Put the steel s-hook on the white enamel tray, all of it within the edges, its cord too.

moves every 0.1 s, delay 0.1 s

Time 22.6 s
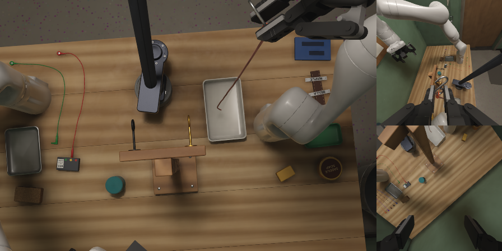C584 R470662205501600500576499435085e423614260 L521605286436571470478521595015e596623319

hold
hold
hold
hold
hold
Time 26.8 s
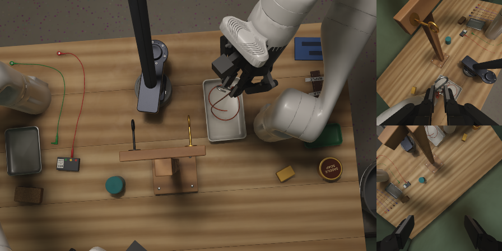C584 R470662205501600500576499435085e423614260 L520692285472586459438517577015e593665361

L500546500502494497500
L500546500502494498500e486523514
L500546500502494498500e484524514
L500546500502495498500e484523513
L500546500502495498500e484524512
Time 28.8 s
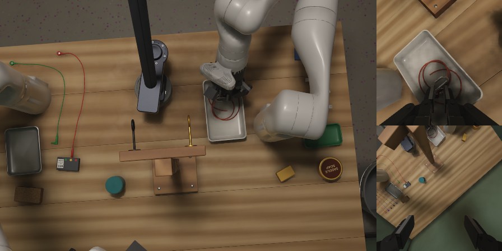C584 R470662205501600500576499435085e423614260 L524772294498593463419521555015e578728375

hold
hold
hold
L500500500
L500500500500499500518
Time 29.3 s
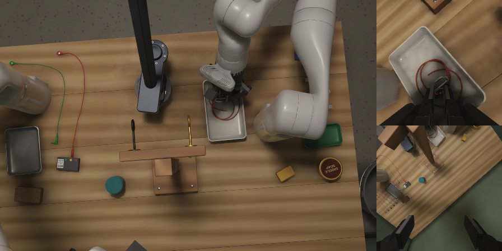C584 R470662205501600500576499435085e423614260 L524774295498593463419520555015e578729374

hold
hold
hold
L500499500
L500494500
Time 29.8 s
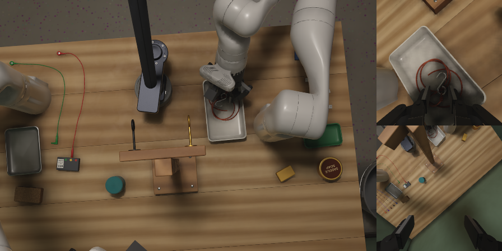C584 R470662205501600500576499435085e423614260 L524774295498593463418520554034e578729374

L500488501500500500503
L501479504
L502471507500500500527e507473502
L503464512
L504459515499500499538
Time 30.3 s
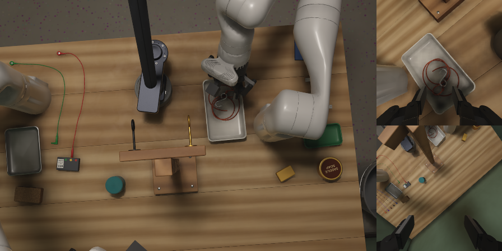C584 R470662205501600500576499435085e423614260 L525760298498593464418519554061e581715376

L504460515
L504465513
L503474510
L502483506
L501492503
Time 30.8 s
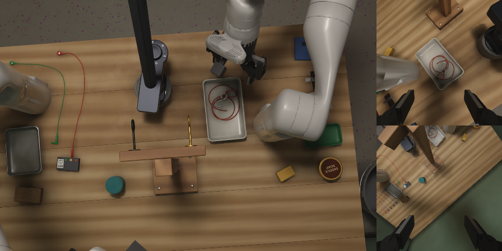C584 R470662205501600500576499435085e423614260 L527743304498593463418520554085e587702374

hold
hold
L500500500
hold
hold
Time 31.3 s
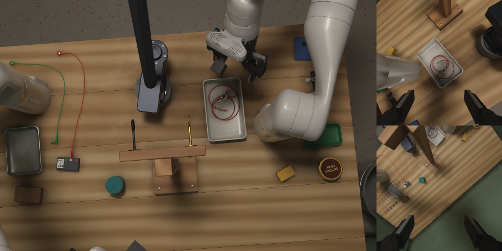C584 R470662205501600500576499435085e423614260 L527743304499593463418520554085e587702374

hold
hold
hold
hold
hold
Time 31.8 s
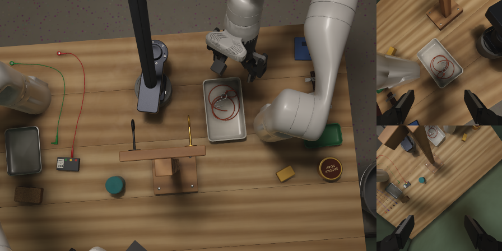C584 R470662205501600500576499435085e423614260 L527743304499593463418521554085e587702374

done
